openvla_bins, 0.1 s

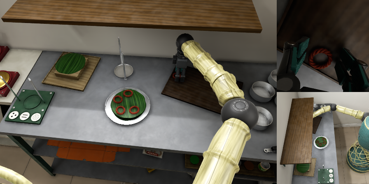R 238 -102 1255, 4 62 78, -13 78 -61, 67. Base. Camera 958, -4 -62 -78

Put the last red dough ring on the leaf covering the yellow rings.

128 128 129 129 128 128 153 128 128 128
